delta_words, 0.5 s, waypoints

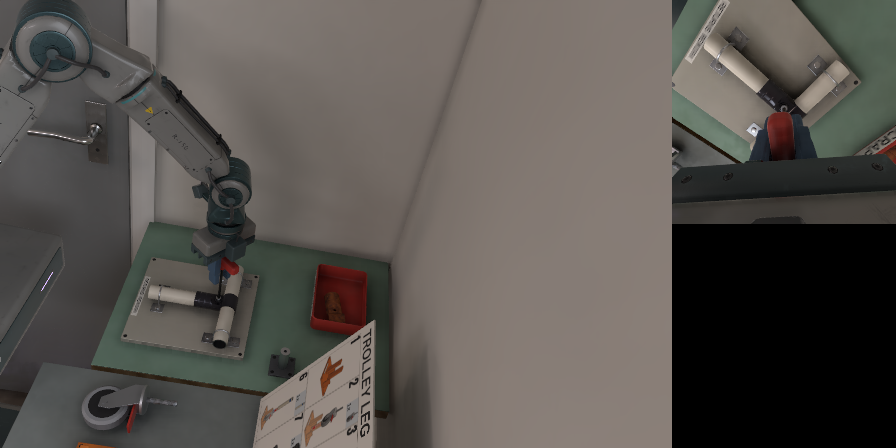R -48 936 895, 0 100 0, 71 0 70, 17. Base. Camera 1041, 12 65 75, 98 -19 0

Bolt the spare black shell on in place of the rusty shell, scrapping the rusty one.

R right 2 away 1 cw 33 close 17 B500500500
